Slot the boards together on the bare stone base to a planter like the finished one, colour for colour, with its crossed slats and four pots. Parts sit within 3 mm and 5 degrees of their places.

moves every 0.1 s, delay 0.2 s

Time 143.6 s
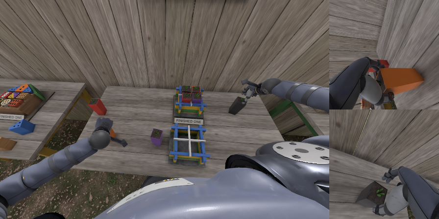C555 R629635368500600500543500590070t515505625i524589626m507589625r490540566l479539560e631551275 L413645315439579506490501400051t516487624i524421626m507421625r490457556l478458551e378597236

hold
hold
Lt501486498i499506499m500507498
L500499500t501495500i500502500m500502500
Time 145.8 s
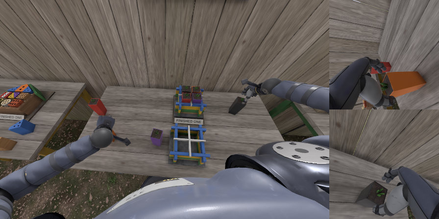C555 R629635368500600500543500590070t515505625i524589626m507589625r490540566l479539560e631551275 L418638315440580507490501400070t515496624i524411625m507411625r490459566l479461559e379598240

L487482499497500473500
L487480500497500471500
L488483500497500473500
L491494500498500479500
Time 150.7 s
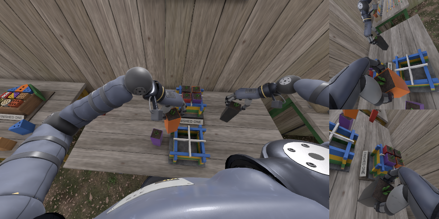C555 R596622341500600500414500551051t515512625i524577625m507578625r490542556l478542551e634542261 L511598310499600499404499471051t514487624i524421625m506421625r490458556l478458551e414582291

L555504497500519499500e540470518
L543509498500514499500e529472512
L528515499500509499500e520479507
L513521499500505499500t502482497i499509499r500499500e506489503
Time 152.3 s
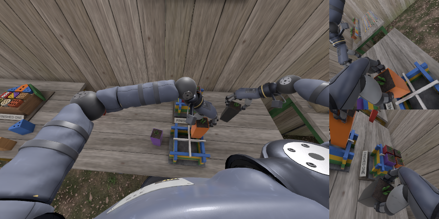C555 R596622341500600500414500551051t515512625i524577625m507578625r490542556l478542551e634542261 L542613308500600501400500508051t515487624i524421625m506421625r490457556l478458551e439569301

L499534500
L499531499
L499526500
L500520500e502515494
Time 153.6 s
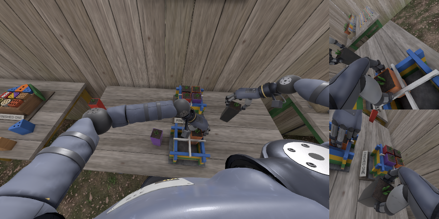C555 R596622341500600500414500551051t515512625i524577625m507578625r490542556l478542551e634542261 L542638308501600500400501508051t515487624i524421625m506421625r490457556l478458551e440584296

R475489503500484500500 Lt501500500i500500501m499500500
R463484503500476500500 L499499500t500501500i500498500m500498500
R456481502500471500500 L499496500t500502500i500497500m500497500
R454479499500469500500 L498485500t500503500i500496500m500496500
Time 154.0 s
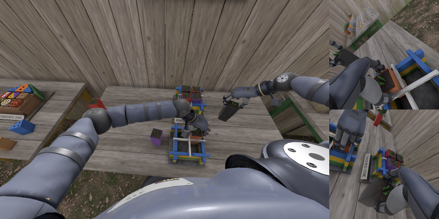C555 R590620341500600500409500541051t515512625i524577625m507578625r490542556l478542551e633543264 L542638309500600501400500508052t515488624i524420626m506420625r490457556l478458551e440584296

R456478496500469500500 L495472501500499500500t500507500i500493500m500493500r500501502l500501501
R457479493500468500500 L487463504500496500500i500494500m500493500r500500504l501503503
R458479490500468500500 L477460507500493500500r500501504l501502505
R458479487500469500500 L463472512500489500500r500503504
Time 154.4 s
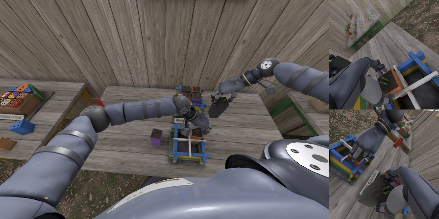C555 R571611341500600500400500496051t515512625i524577625m507578625r490542556l478542551e630551276 L541631309500600501400500508062t515492624i524415626m506415625r490457556l478459551e439581297

R459479484499469500500 L452488517499486500500r500502504l500500502
R461479481499468500500 L446498519499485500500r500501505l500500502e450496488
R463479478500468500500 L443501520500484500500e450496484
R465480475500469500500 L443503520500483500500l500500502e452497480
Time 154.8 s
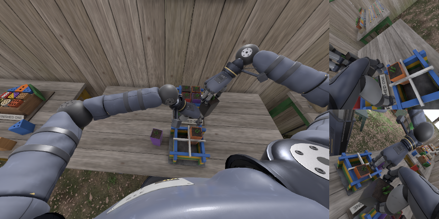C555 R553603336500600500414500450051t515512625i524577625m507578625r490542556l478542551e623558292 L526619314501600500400501492070t515496624i524411626m506411625r490460562l479461556e424576297

R466482472500469500500 L443504519500483500500l500500502
R467492469500468500500e469505531 L443503519500484500500
R469505467499469500500e468507528 L443503520500484501500
R473517468499473500500 L443503521500483501500l501500501
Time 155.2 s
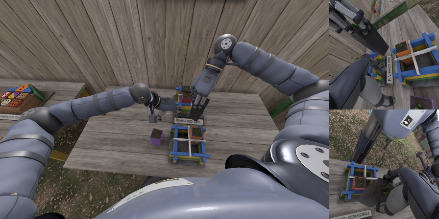C555 R538594325500600501447501415051t515512625i524577625m507578625r490542556l478542551e611561306 L501621323501600501406501467070t515496624i524411626m506411625r490460566l478461558e402575288

R479524473500478500500 L444503521500483500500
R488527482500486500500 L444502520500483500500
R496525492499494500500 L444503520500484500500
R500515497 L444503520499484500500
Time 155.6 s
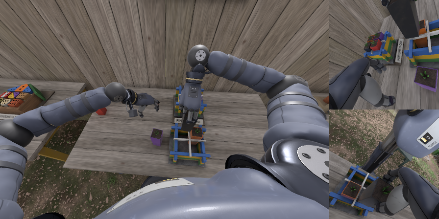C555 R526600312500600501487501401051t515512625i524577625m507578625r490542556l478542551e599566316 L476622332501600501417501444070t515496624i524411626m506411625r490460566l479461559e388574276

L444502520499483501500e482492480
L443503520500483501500e485492482
L443503521501483500500e488496483
L443503520500483500500e490495486
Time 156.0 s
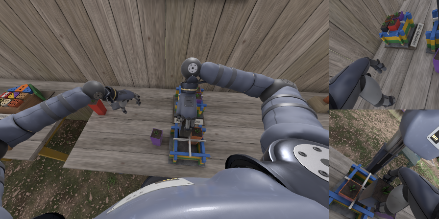C555 R525608309500600500492500400051t515512625i524577625m507578625r490542556l478542551e597570316 L450623341501600500434500425070t515496624i524411626m506411625r490460566l479461559e378572266

L443502520500483500500e492495489
L443502521500484501500
L444503520500484501500
L444503520500483500500
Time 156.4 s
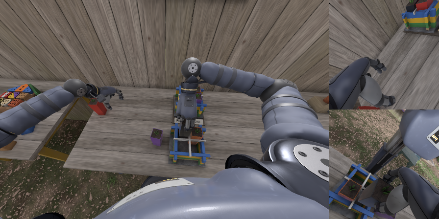C555 R525607309500600500492500400051t515512625i524577625m507578625r490542556l478542551e597570316 L425624350501600500456501410070t515496624i524411626m506411625r490460566l479461559e373569260

L444503520500483500500
Rt502519497i498490498 L445502520501484501500
R500500500 L448504519501485501500
L460511515500488500500
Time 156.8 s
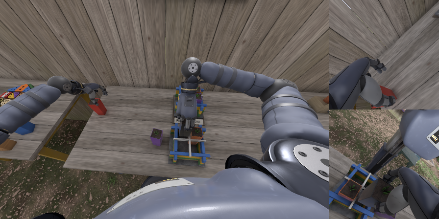C555 R525607309500600500492500400051t515512625i524577625m507578625r490542556l478542551e597570316 L400625359501600500480500402070t515496624i524411626m506411625r490460566l479461559e373569259

L474519510500492500500
R500499500 L487523505500495501500
Rt500518498 L496523501e504505504
L499515500e503504502
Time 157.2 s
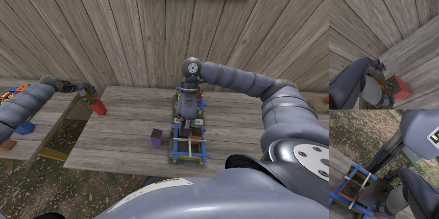C555 R525608309500600500492500400051t516512624i523577625m507577625r490542556l478542551e597570316 L381632366501600500499500400070t515496624i524411626m506411625r490460566l479461559e376572263

Le501502500
hold
hold
hold
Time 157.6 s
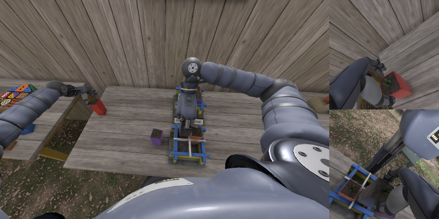C555 R525607309500600500492500400051t516511624i523577625m507577625r490542556l478542551e597570316 L380637366500600500500500400070t515496624i524411626m506411625r490460566l479461559e377573264

hold
R499503498502499500500 L501508498t500495500i500504500m500505500
R498507496 L502515497
R499516497 L502516498t500495500i500504500m500505500
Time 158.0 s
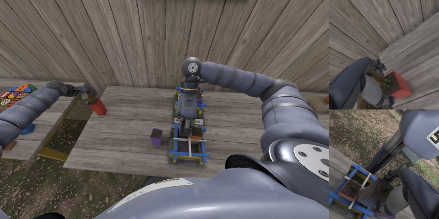C555 R524608309500600500492500400051t516511624i523577625m507577625r490542556l478542551e597570316 L380637366500600500500500400070t515496624i524412626m506411625r490460566l479461559e377573264

R500525499501500500500 L501512500t500495500i500504500m500505500
R500532500 L500507500t500495500i500504500m500505500
R500534500e500510496 Lt500496500i500505500m500505500
R500533500 Lt500501500i500505500m500505500
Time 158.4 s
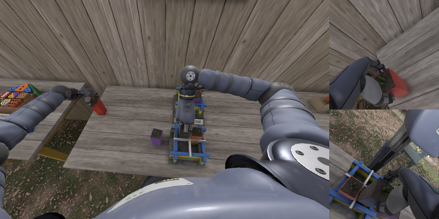C555 R524616309500600502493502400051t516511624i523577625m507577625r490542556l478542551e597573315 L381643365500600500500500400057t515489624i524417626m506418625r490460566l479461559e378576264

R500531500 Li500501500m500500499
R500526499 Lt500493499i499502499m500502499
R500519499 Lt500484499i499504499m500504499r500500497l500500498
R500513500 Lt501480498i499507499m500508499
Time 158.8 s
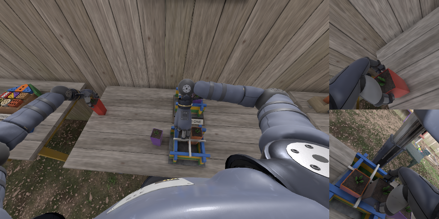C555 R524631309500600502493502400051t516511624i523577625m507577625r490542556l478542551e597578314 L381643365500600500500500400055t515490624i524420626m506420625r490460566l479461559e378576264

R500509500 Lt501483498i500508499r500500497l501500497
R500505500 Lt501483498i499511499m500511498r500500497
R500504499t500519498i500491499 Lr500500497l501500497
Li499510499r500500497
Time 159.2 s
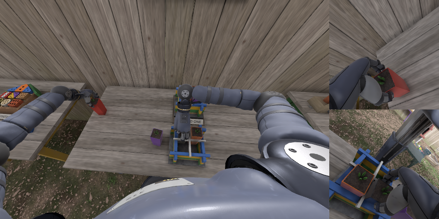C555 R524637309500600502493502400051t515511624i523577625m507577625r490542556l478542551e596581313 L381644365500600500500500400051t515486624i524420625m507420625r490460563l479461557e378576264

hold
R501503500 Lt501482497m499509498r500499497l500500498
hold
hold
R500501499 Lr499499498l500499499
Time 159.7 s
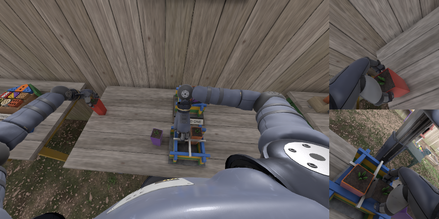C555 R524637309500600503493503400051t515511624i523577625m507577625r490542556l478542551e596581313 L381644365500600500500500400051t515487624i524421625m506421625r491460558l479461553e378576264

R501499499
R501498500499500500500
R501497500 Lr500498499l500499499
R500497500499500500500
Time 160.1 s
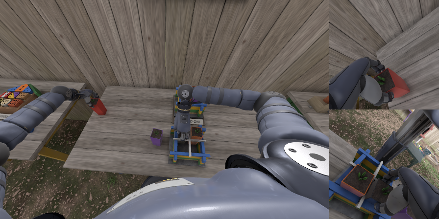C555 R524637309500600502493502400051t515511624i523577625m507577625r490542556l478542551e597581313 L381644365500600500500500400051t515486624i524421625m506421625r490459557l479460552e378576264

hold
hold
hold
hold
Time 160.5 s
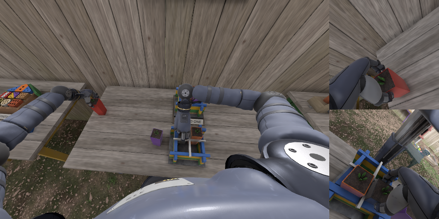C555 R524636309500600501493501400051t515511624i523577625m507577625r490542556l478542551e597581313 L381643365500600500500500400051t515486624i524421625m506421625r490457556l478459551e378576264

R501500500499501499500
hold
hold
R500500499
R500501499
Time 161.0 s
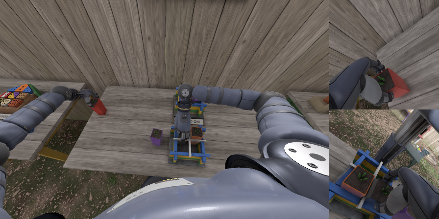C555 R524636309501600500492500400051t515511624i523577625m507577625r490542556l478542551e596581313 L381644365500600500500500400051t515486624i524421625m506421625r490457556l478459551e378576264

hold
R499500500
hold
Lt500482497l500499500
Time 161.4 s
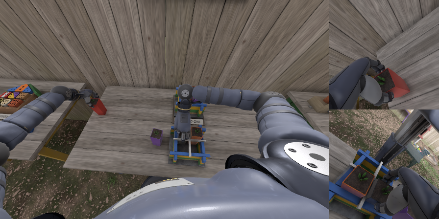C555 R524637309501600500492500400051t515511624i523577625m507577625r490542556l478542551e596581313 L381644365500600500500500400051t515486624i524421625m506421625r490457556l478459551e378576264

Rt501514499i500494499m499494499
Rt500505500i500498500m500498500 L500499500
R501499499t500499500i500501500m500501500 L500496500
R501498499t500498500i500502500m500502500 L502486499500501500500
R500495500t500497500i500503500m500503500 L505476497501502500500
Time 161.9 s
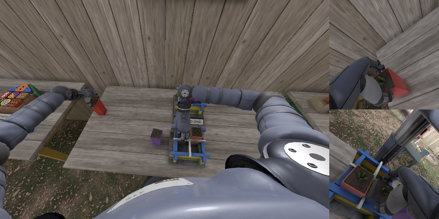C555 R524637309501600500492500400052t514510625i523577625m507578626r490542556l478542551e596581313 L381643365500600500500500400051t515487624i524421625m506421625r490457556l478458551e378576264

R500485500500501500500t500496500i500504500m500504500 L515475492501506500500
R498476499500503500500t500493500i500510500m500510500r500500503l500498504 L526479487500511500500
R493476499500510500500t500497500r500499504l500499503 L538486481500517500500
R488481499500518500500r500500505l501498505 L547491477500521500500e492494489
